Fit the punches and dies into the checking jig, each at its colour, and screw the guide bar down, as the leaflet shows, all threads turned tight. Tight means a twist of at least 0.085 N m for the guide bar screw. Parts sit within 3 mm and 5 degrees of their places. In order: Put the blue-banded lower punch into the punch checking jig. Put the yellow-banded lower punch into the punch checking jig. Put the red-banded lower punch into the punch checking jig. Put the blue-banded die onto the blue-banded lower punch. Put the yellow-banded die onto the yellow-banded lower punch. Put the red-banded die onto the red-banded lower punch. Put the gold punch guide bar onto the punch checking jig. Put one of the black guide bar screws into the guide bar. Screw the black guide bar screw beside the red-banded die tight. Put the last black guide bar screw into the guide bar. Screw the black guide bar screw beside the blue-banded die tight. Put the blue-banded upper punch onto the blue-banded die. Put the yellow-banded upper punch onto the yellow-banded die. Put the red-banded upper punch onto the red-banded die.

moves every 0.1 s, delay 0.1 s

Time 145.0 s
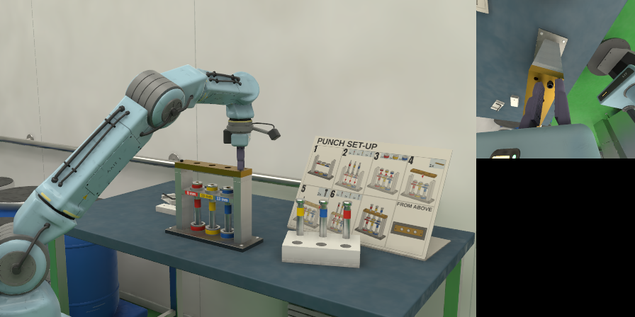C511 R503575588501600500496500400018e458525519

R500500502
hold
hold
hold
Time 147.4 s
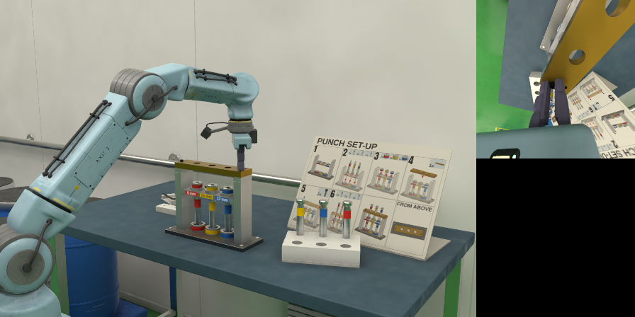C511 R503575591502600500512499599009e447522530

R502501499500554501500
R502501498500554500500
R502501498500554500500
R501501498500554500500
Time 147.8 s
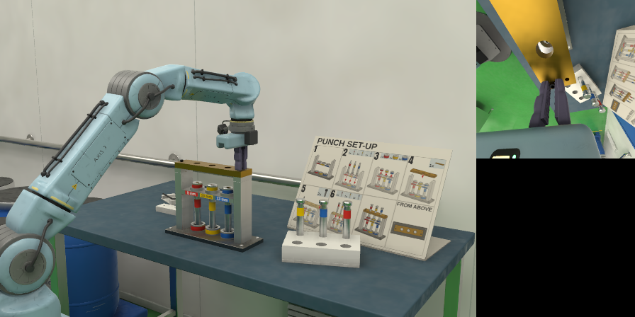C511 R503575591501600501574499567009e446522533

R501501498500554500500
R500501498500553500500
R500501498500553500500e495499504
R500501498500554500500
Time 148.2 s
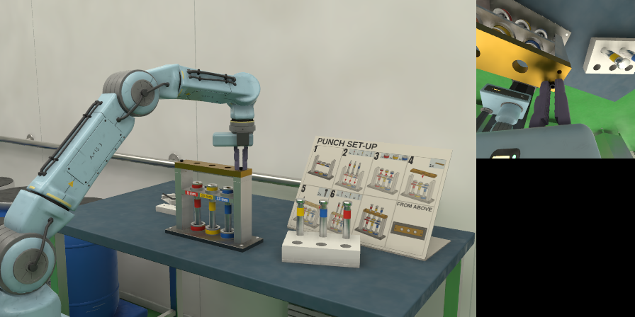C511 R504575590501600500600499493009e442522536

R499501498500554500500
R499501498500553500500
R499501499500544500500
R499501499500522500500
